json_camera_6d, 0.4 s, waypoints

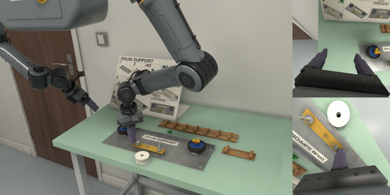R -58 169 1067, 8 92 39, -86 26 -43, 0. L -269 39 1211, 44 57 69, 73 21 -65, 85. Base. Camera 608, -8 -92 -39
{"right": {"position": [-0.058, 0.169, 1.067], "rotation": [0.499, 0.302, -0.812, -0.863, 0.261, -0.433], "gripper": 0.000}, "left": {"position": [-0.269, 0.039, 1.211], "rotation": [0.517, -0.791, 0.326, 0.733, 0.213, -0.646], "gripper": 0.085}, "base": [0.000, 0.000, 0.000]}

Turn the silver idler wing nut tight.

{"right": {"position": [-0.022, 0.164, 1.073], "rotation": [0.501, 0.306, -0.810, -0.862, 0.263, -0.434], "gripper": 0.000}, "left": {"position": [-0.268, 0.039, 1.210], "rotation": [0.515, -0.792, 0.328, 0.735, 0.211, -0.645], "gripper": 0.085}, "base": [0.000, 0.000, 0.000]}
